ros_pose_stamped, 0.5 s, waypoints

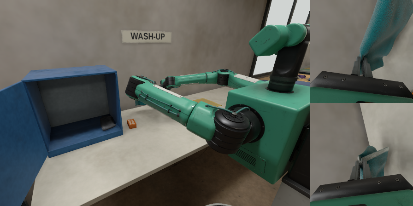R 869 -24 225, 83 -16 -53, -53 8 -85, 9. L 931 144 225, 83 -17 -53, -52 8 -85, 7. Base. Camera -145 647 607, 79 -48 -38, -52 -86 0
right_pose: {position: {x: 0.8690, y: -0.0243, z: 0.2248}, orientation: {x: -0.565, y: 0.669, z: -0.375, w: 0.304}}
right_gripper: {position: 0.0087}
left_pose: {position: {x: 0.9307, y: 0.1445, z: 0.2253}, orientation: {x: -0.560, y: 0.670, z: -0.381, w: 0.304}}
left_gripper: {position: 0.0073}
base: {forward: 0.0000, left: 0.0000, turn_left: 0.000}

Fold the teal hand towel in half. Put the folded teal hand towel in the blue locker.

right_pose: {position: {x: 0.8685, y: -0.0237, z: 0.2252}, orientation: {x: -0.564, y: 0.669, z: -0.377, w: 0.304}}
right_gripper: {position: 0.0044}
left_pose: {position: {x: 0.9304, y: 0.1451, z: 0.2250}, orientation: {x: -0.561, y: 0.671, z: -0.380, w: 0.302}}
left_gripper: {position: 0.0043}
base: {forward: -0.1331, left: 0.0248, turn_left: 0.036}
